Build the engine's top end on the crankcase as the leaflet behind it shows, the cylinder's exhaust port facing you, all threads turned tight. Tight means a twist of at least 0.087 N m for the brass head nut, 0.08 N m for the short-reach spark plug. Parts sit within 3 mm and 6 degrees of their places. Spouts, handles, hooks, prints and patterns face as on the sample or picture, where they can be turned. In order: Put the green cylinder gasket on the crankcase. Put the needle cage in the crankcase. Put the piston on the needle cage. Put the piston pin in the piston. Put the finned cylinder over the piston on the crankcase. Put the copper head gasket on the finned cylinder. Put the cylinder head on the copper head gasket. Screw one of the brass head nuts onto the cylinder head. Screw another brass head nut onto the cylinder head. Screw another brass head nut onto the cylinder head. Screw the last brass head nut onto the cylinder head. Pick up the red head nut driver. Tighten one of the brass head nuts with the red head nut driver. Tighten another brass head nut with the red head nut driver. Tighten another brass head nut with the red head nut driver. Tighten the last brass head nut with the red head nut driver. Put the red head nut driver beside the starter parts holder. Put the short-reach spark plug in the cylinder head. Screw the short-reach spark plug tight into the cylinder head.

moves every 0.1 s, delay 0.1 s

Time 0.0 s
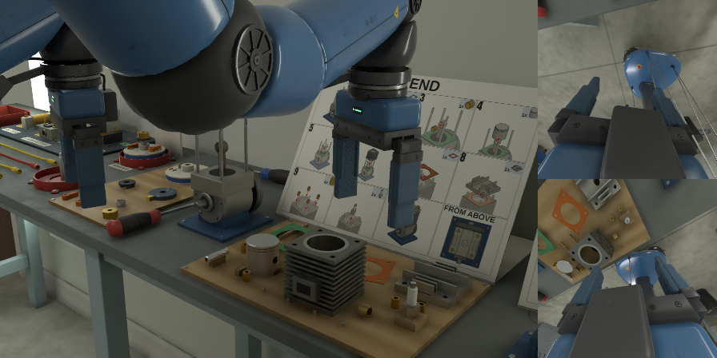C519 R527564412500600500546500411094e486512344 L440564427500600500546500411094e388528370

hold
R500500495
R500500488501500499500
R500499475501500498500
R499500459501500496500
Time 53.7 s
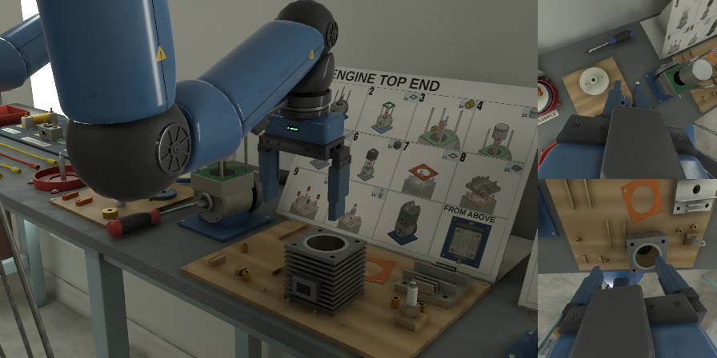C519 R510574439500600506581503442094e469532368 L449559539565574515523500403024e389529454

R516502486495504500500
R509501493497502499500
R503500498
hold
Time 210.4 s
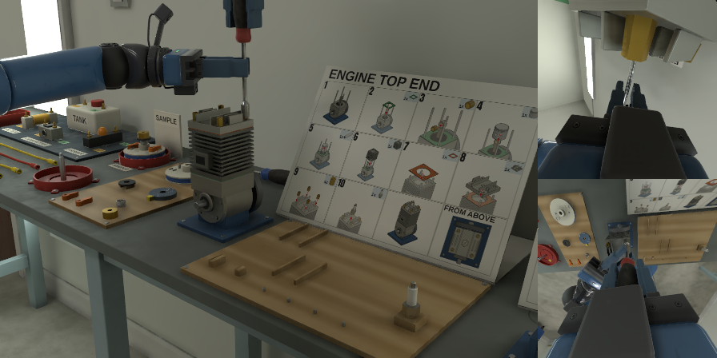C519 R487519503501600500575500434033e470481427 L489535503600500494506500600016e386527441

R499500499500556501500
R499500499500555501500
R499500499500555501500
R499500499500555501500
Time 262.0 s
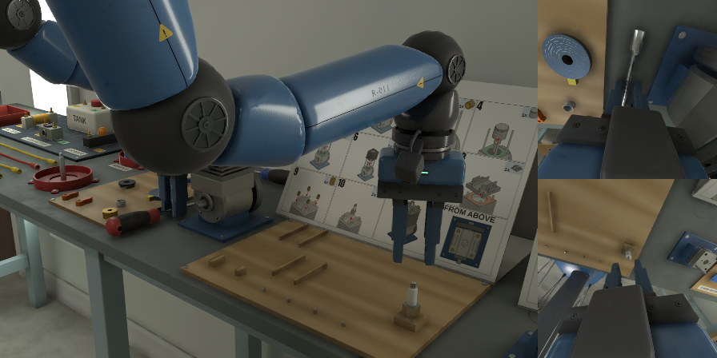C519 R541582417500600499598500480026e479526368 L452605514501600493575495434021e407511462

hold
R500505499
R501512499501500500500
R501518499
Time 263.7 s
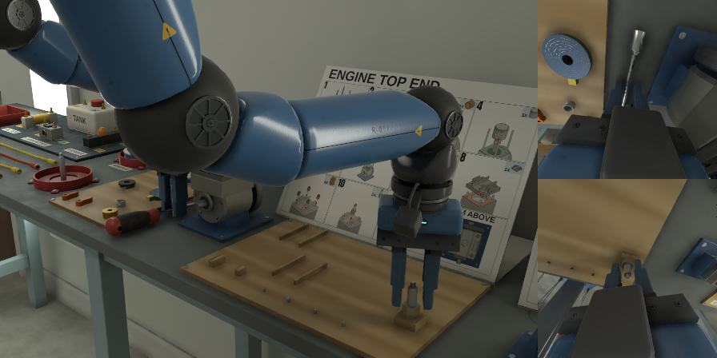C519 R542597416500600500598500480020e479526368 L452605514501600493575495434021e407511462

hold
hold
hold
R499493501500499500500 L500492500
R498485503500497500500 L500484501500501499500
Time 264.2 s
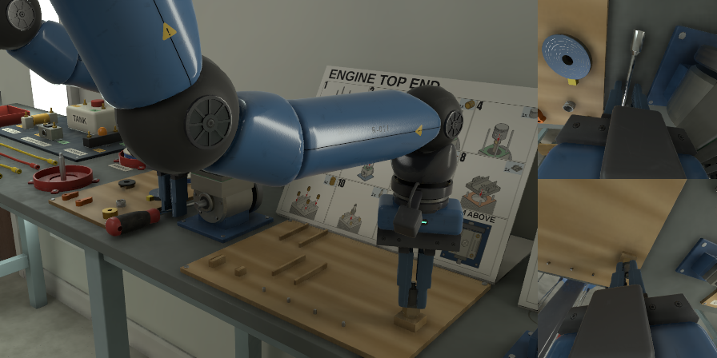C519 R542597416500600500598500480011e479526368 L452605514501600493575495434021e407511462

R494480508500491500500 L499476504501502497500
R488476516501484500500 L498470507502504495524
R480473526500475500500 L497465514504509489500
R474471534500467500500 L497463521507514483500
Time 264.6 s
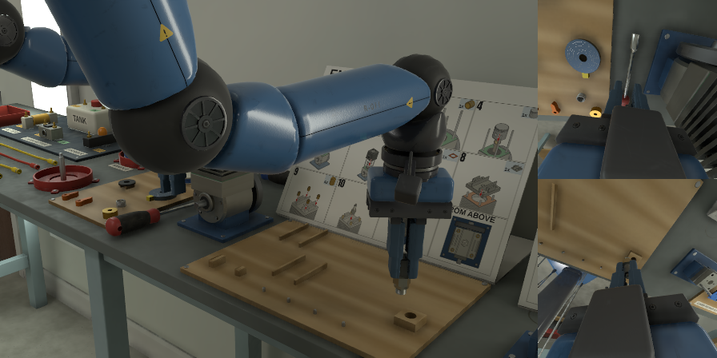C519 R538587421500600501600500499011e478526368 L452593516507600496571492430021e402516457

R472470537500463500500 L496460527511518478500
R471470538500462500500 L496457530514520476500
R471470538500462500500 L496457530516519477500
R471470538501463500500 L496459528516517479500
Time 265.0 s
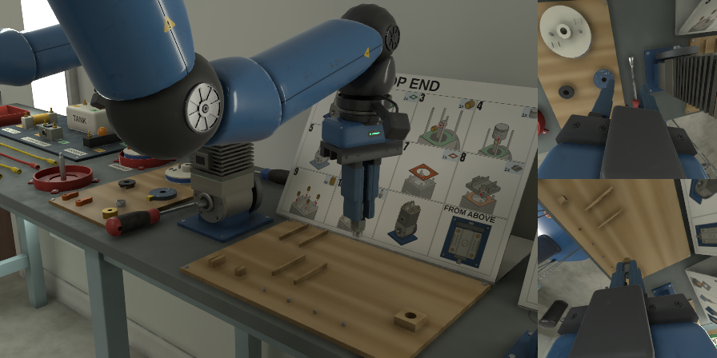C519 R525574438500600500585500553011e476525375 L450575528539592507545487412045e391522454

R471471538501463500500 L497465523515514482500
R472470539501462500500 L498472519512510486500
R472470539501462499500 L498481512508506491500
R472470539501462499500 L499489507506504495500
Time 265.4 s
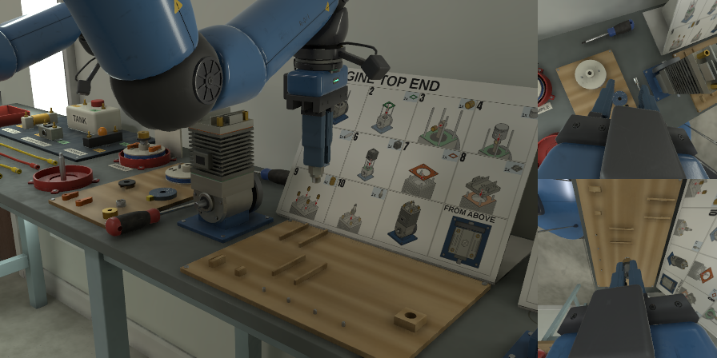C519 R513561455501600502542498591011e475521385 L449561538562577514526498403045e385523454

R472470538502462499500 L500495503503502497500
R471470538503462498500 L500498501
R471471539502462498500
R471473540501461498500
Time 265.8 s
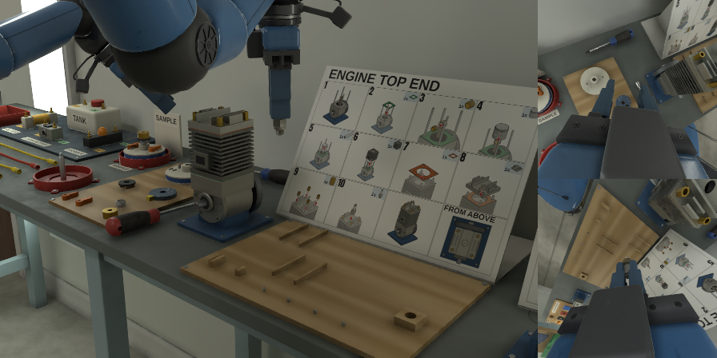C519 R500548472502600505484495599011e472515397 L449559539565574516523500403045e384523455

R469479541500459498500
R468485542499458499500
R468491542498459499500
R470497538498461500500
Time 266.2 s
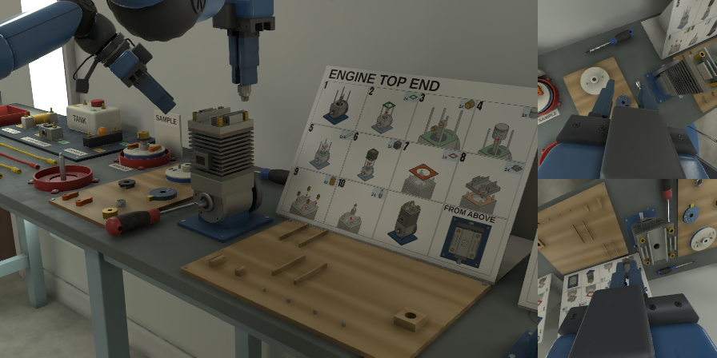C519 R486539491501600504429498570011e469504411 L449559539565574516523500403045e384523455

R476506529498469500500
R484513520498478500500
R492514510498488500500
R499511502
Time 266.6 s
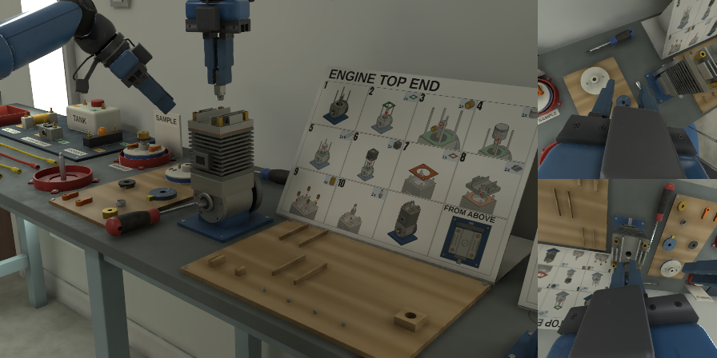C519 R476543503500600500406500535011e465490423 L449559539565574516523500403045e384523455

R501507499
hold
hold
hold
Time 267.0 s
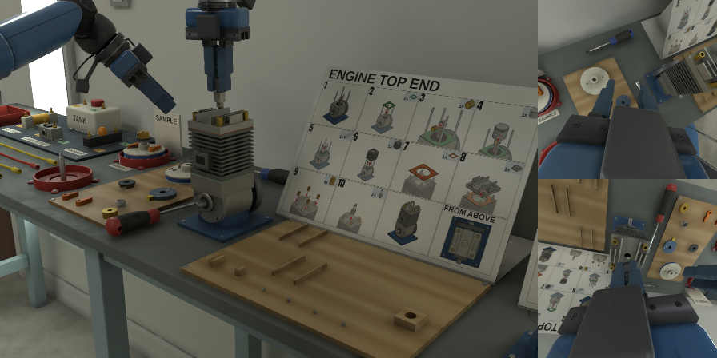C519 R476545503500600500406500534011e464489424 L449559539565574516523500403045e384523455

R500505501
R500511502
R501512501
R501510500
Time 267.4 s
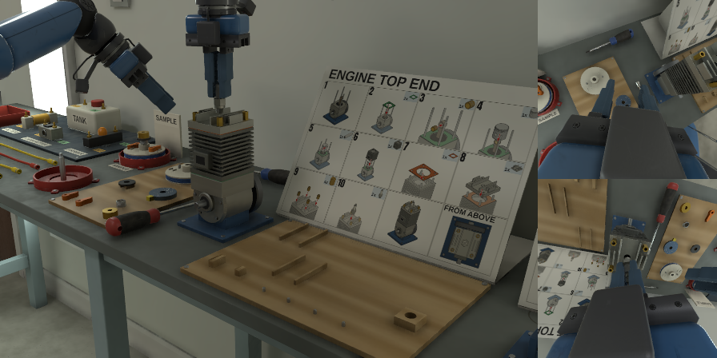C519 R476548503500600499406500534011e464488424 L449559539565574516523500403045e384523455

R500509500
R500507500500504500500
R500504500500523500500
R500502500500544500500
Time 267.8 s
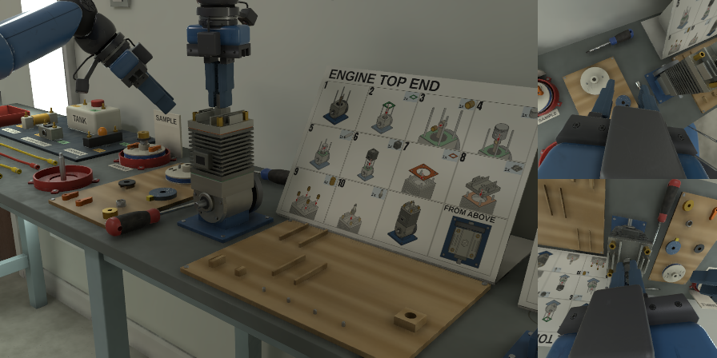C519 R477552503500600500409500541011e465488425 L449559539565574516523500403045e384523455

R500502500500554500500
R500502500500556500500
R499502500500556500500
R499502501500555500500
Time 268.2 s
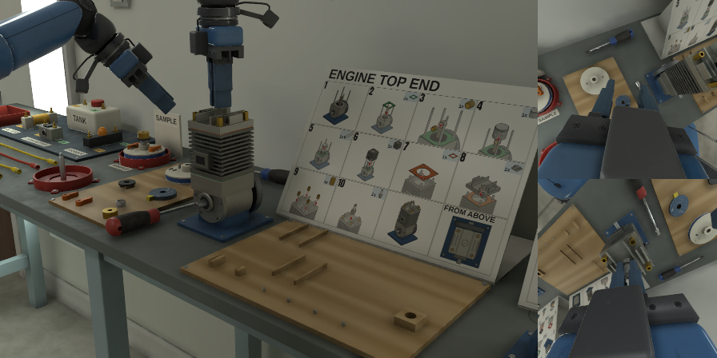C519 R477552503500600500466500594011e465488425 L449559539565574516523500403045e384523455

R499502501500555500500
R499502501500556500500
R499502501500556500500
R500502501500555500500
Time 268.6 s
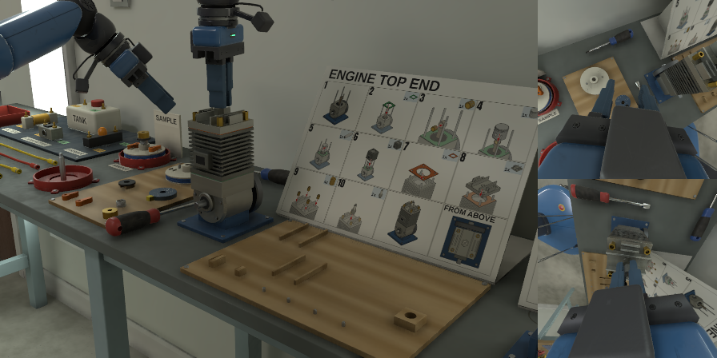C519 R477552503500600500548500588011e465488424 L449559539565574516523500403045e384523455

R500502501500555500500
R500502502500556500500
R500502502500556500500
R500502502500555500500
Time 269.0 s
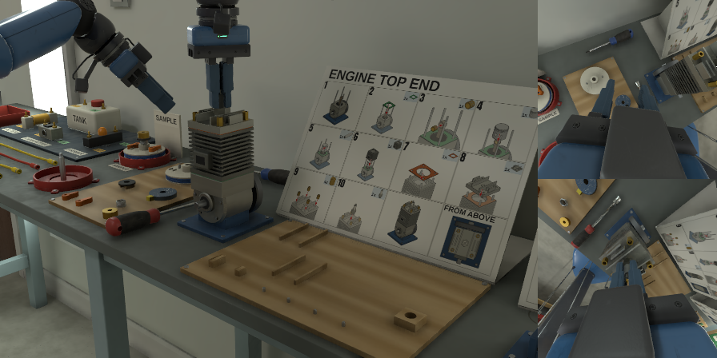C519 R477552503500600500597500523011e465488424 L449559539565574516523500403045e384523455

R500502502500555500500
R500502502500556500500
R500502502500556500500
R501502502500555500500
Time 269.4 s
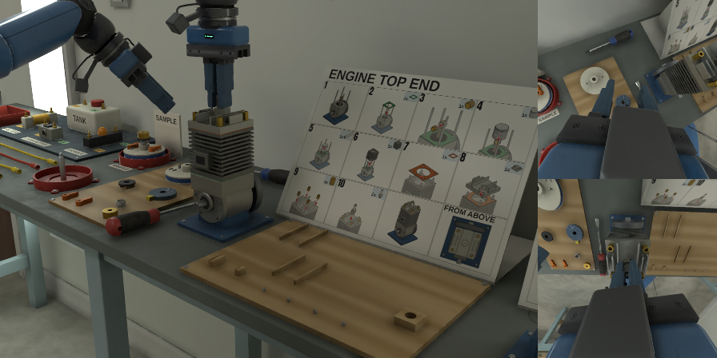C519 R476552503500600500582500442011e464488424 L449559539565574516523500403045e384523455

R501502502500556500500
R501502502500556500500
R501502501500556500500
R501502501500555500500
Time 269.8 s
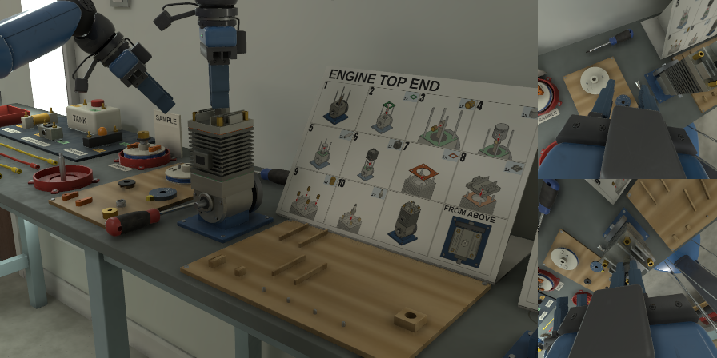C519 R476552503500600500511500401011e464488424 L449559539565574516523500403045e384523455

R501502501500555500500
R501502501500556500500
R501502501500556500500
R501502501500556500500
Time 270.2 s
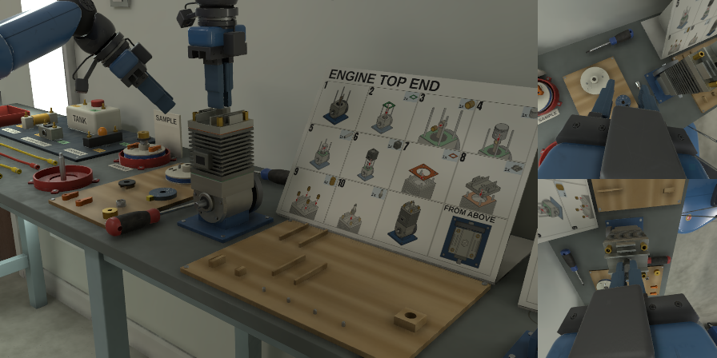C519 R476552503500600500433500426011e464488425 L449559539565574516523500403045e384523455

R501502500500556500500
R501502500500552500500
R500502500500532500500
R500502500500511500500
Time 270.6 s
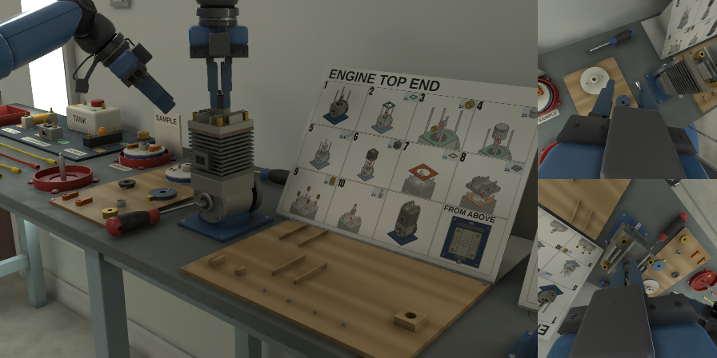C519 R476552503500600500400500493011e465487425 L449559539565574516523500403045e384523455

hold
hold
R500502500500500500513
hold
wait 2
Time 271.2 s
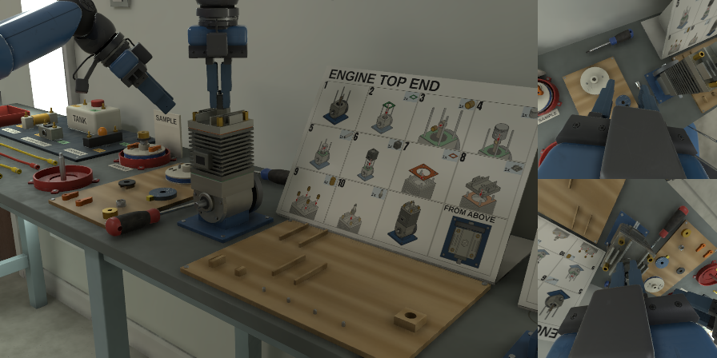C519 R476552503500600500400500498012e465487425 L449559539565574516523500403045e384523455

hold
hold
R500499500500487500500
R500499499500465500500
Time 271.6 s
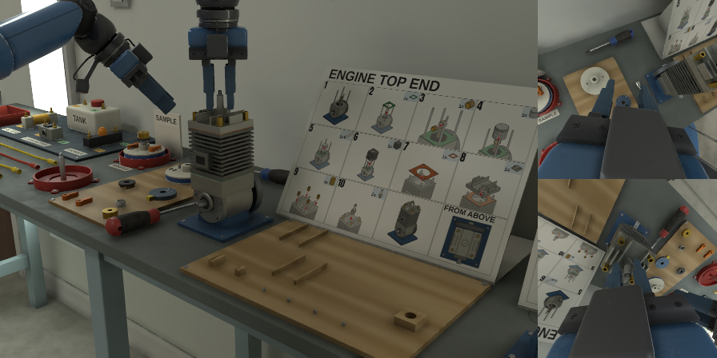C519 R477553503500600499400500495024e465487425 L449559539565574516523500403045e384523455

R500498499500451500500
R500499500500446500500
R500499500500445500500
R500499500500445500500
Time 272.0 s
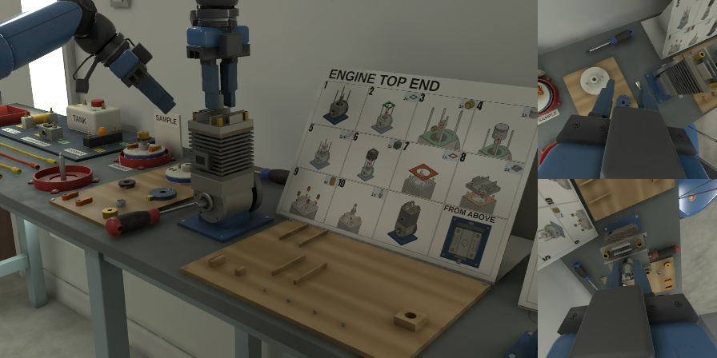C519 R477552503500600500430500429024e464487425 L449559539565574516523500403045e384523455

R500499499500445500500
R500499499500445500500
R500499499500446500500
R500499500500446500500
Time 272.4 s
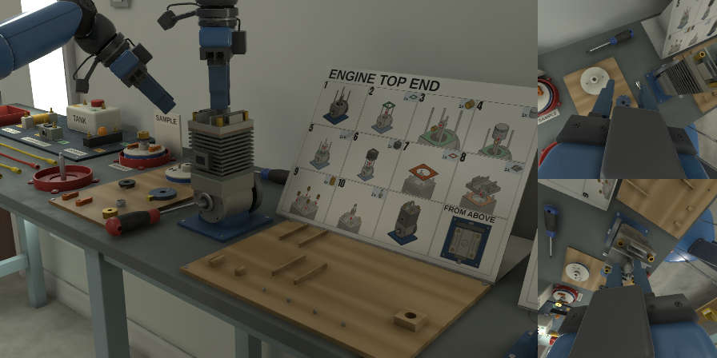C519 R477552503501600500506500400024e464488424 L449559539565574516523500403045e384523455

R500500500500445500500
R500500500500445500500
R500500500499445500500
R500500500499445500500
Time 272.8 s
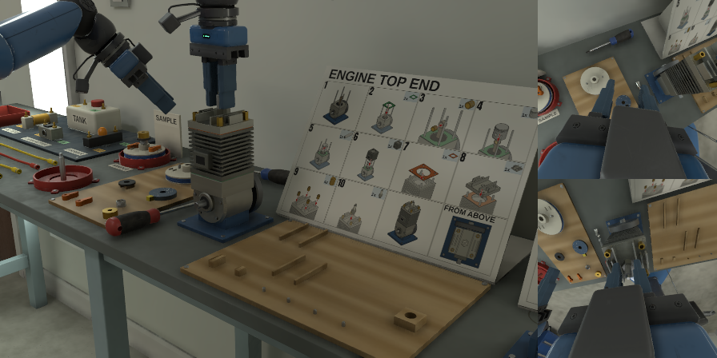C519 R477552503500600501571500429024e464489424 L449559539565574516523500403045e384523455

R499499500500445500500
R499499499500445500500
R500500499500445500500
R500500500500446500500
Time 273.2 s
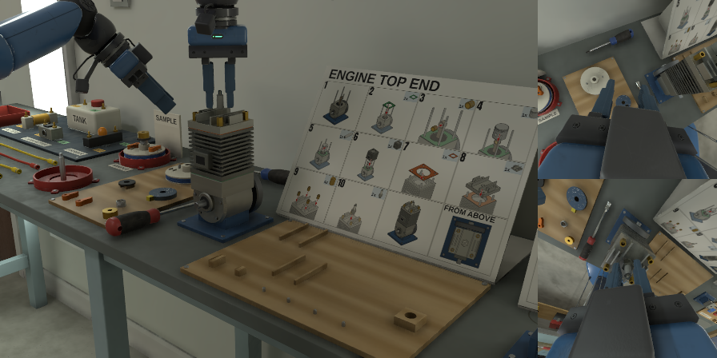C519 R476552503500600500600500506024e464488424 L449559539565574516523500403045e384523455

R500500500500446500500
R500499500500445500500
R500499500500445500500
R500500500500445500500
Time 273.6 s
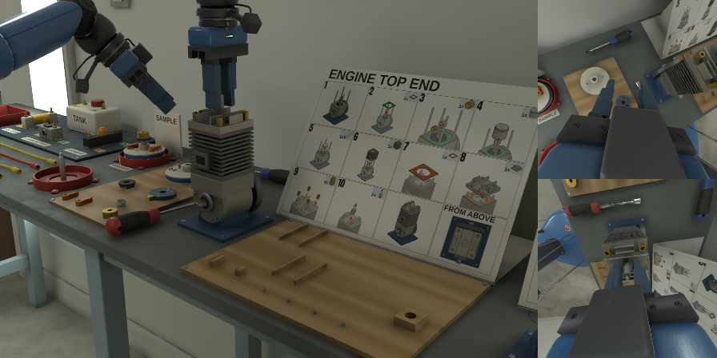C519 R477552503500600500554500584024e464488424 L449559539565574516523500403045e384523455

R500500499500445500500
R500499499500445500500
R500499500500458500477
R500500500500480500500
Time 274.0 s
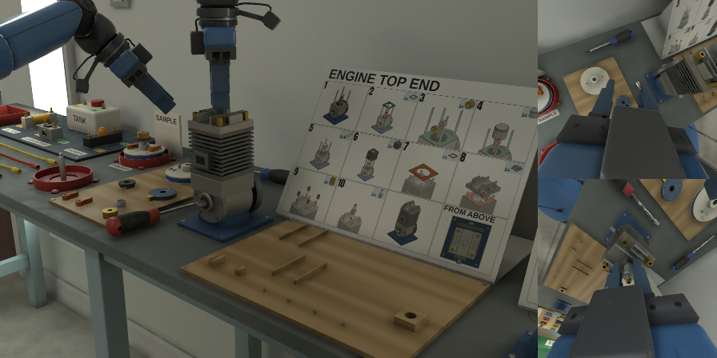C519 R477552503500600500484500599024e465488424 L449559539565574516523500403045e384523455

hold
hold
hold
hold
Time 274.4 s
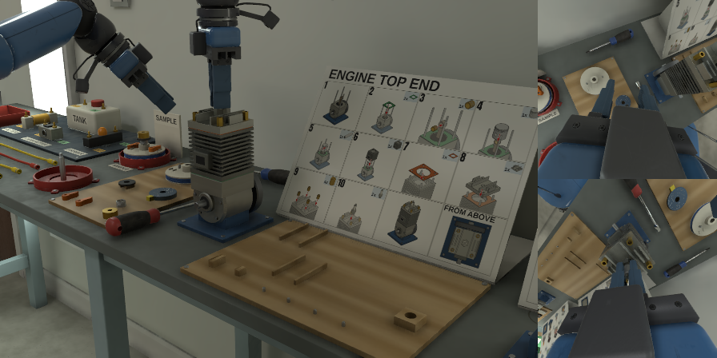C519 R477552503500600500467500594011e465488424 L449559539565574516523500403045e384523455

R500499501500513500500
R500499501500535500500
R500499501501550500500
R500499501501554500500
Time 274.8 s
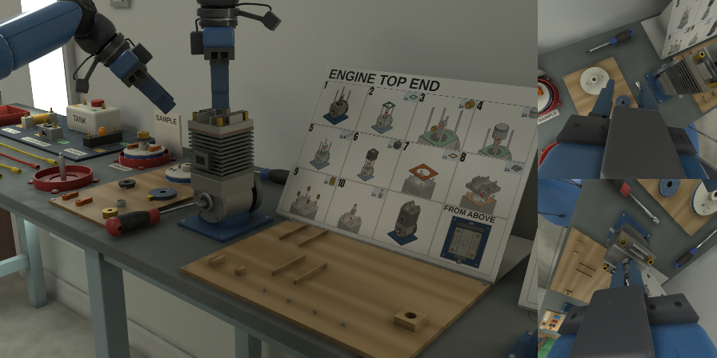C519 R477552503500600500501500600010e465488425 L449559539565574516523500403045e384523455

R500499501500555500500
R500499501500555500500
R500499501500555500500
R500500501500555500500
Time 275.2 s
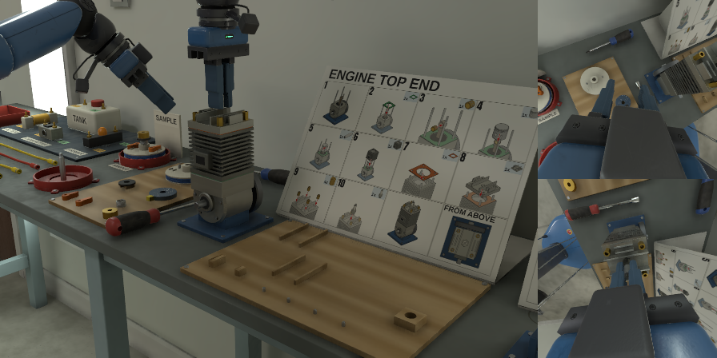C519 R477552503500600500575500566010e465488424 L449559539565574516523500403045e384523455

R500500501500555500500
R500500501500555500500
R500500501500555500500
R500500501500555500500
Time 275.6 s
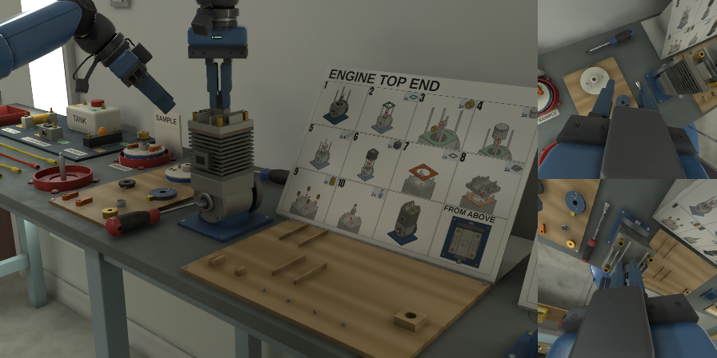C519 R476552503500600500599500488010e465488424 L449559539565574516523500403045e384523455

R500500501500555500500
R500500501500554500500
R500500501500554500500
R500500501500555500500
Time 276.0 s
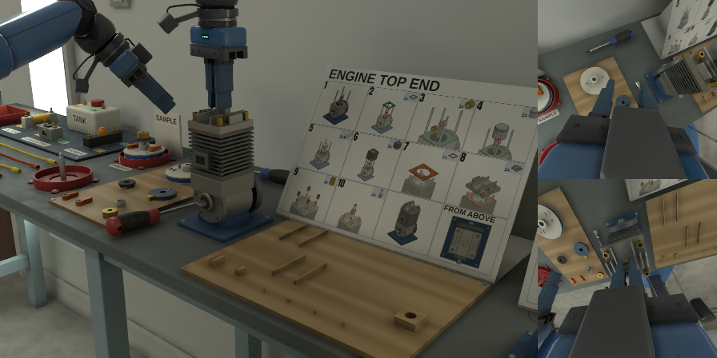C519 R476552503500600500558500419010e464488424 L449559539565574516523500403045e384523455

R500500501500555500500
R500500501500555500500
R501500501500555500500
R501500501500555500500
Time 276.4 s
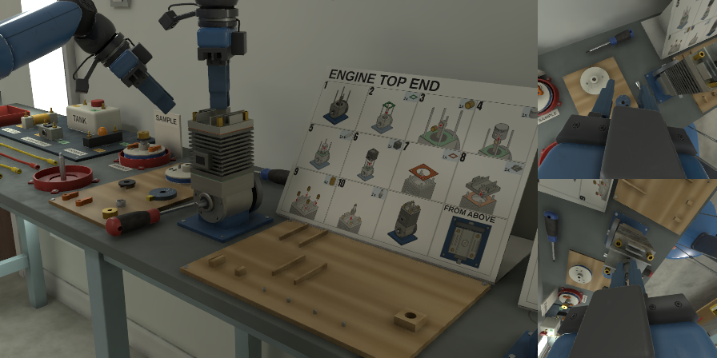C519 R476552503500600500478500402010e464488424 L449559539565574516523500403045e384523455

R500500500500555500500
R500500500500555500500
R500500500500554500500
R500500500500554500500
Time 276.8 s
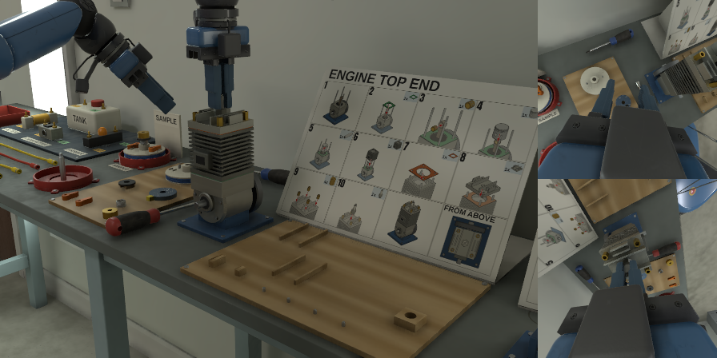C519 R476552503500600500413500451010e464488424 L449559539565574516523500403045e384523455

R500500500500543500500
R500500500500520500500
R500500500500505500500
hold
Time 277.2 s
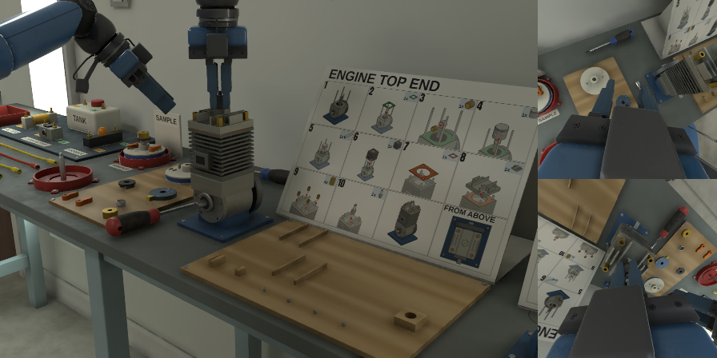C519 R476552503500600500400500498010e464488424 L449559539565574516523500403045e384523455

hold
R500500500500500500513
hold
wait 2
R500499500
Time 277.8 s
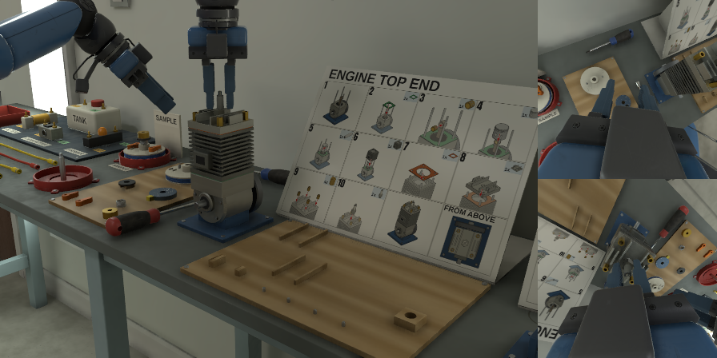C519 R476553503500600500400500498023e464488424 L449559539565574516523500403045e384523455

hold
R500499500500487500500
R500500499500465500500
R500500499500451500500
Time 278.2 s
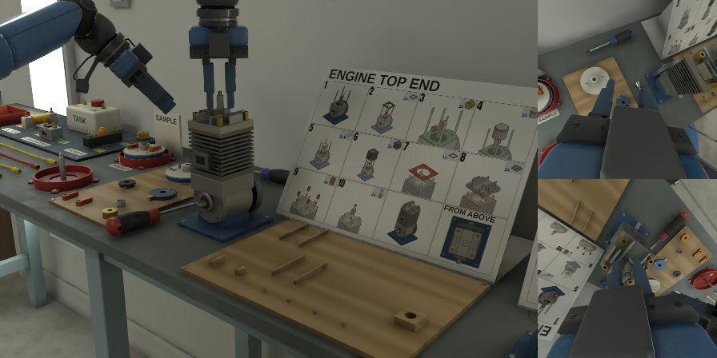C519 R477552503500600500402500483023e465488425 L449559539565574516523500403045e384523455

R500500500500446500500
R500499500500445500500
R500500500500445500500
R500500500500445500500
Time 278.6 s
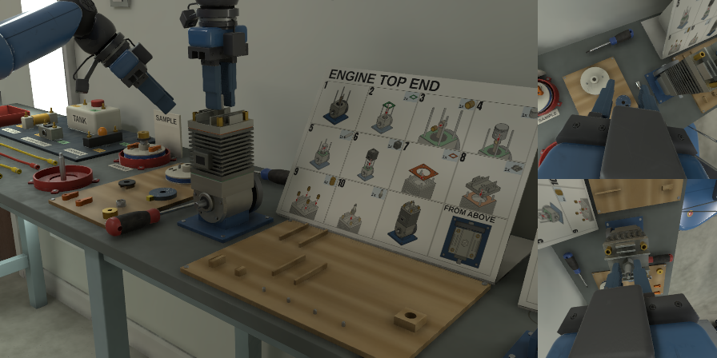C519 R477552503500600500445500416023e464488424 L449559539565574516523500403045e384523455

R500499500500445500500
R500499499500445500500
R500500499500445500500
R500500500500445500500
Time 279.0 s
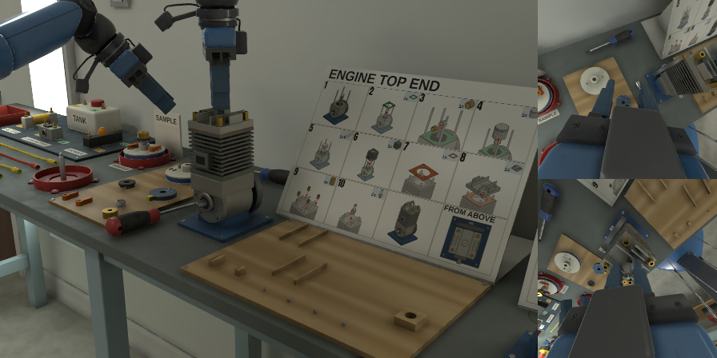C519 R477552503500600500526500404023e464488424 L449559539565574516523500403045e384523455

R500500500500446500500
R499499500500446500500
R499499500500445500500
R500500499500445500500
